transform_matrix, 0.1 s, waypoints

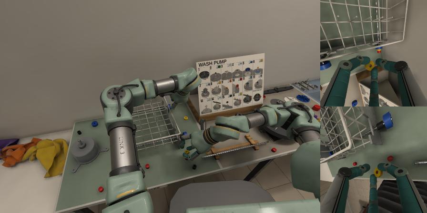R 388 53 966, 20 46 -86, -58 -66 -48, 23, tips 0 -18 146, 17 10 147, -18 10 147. L 632 73 1036, 46 12 -88, 70 56 44, 18, tips 0 14 145, 18 -8 145, -17 -8 145. Base. Camera 42 176 1571, 72 -3 -69, -6 -100 -2
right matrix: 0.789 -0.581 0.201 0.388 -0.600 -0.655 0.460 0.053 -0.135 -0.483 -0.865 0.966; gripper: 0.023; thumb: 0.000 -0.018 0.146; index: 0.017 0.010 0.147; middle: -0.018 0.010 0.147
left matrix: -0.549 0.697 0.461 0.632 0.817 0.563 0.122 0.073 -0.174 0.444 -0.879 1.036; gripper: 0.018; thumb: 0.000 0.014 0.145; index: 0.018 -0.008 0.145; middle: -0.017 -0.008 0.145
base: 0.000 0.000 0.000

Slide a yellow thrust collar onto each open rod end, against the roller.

right matrix: 0.237 -0.942 0.236 0.427 -0.964 -0.199 0.174 0.014 -0.117 -0.269 -0.956 0.978; gripper: 0.009; index: 0.011 0.009 0.145; middle: -0.011 0.009 0.145
left matrix: -0.809 0.509 0.296 0.569 0.530 0.848 -0.010 0.180 -0.256 0.148 -0.955 1.061; gripper: 0.004; index: 0.013 -0.007 0.143; middle: -0.011 -0.007 0.144
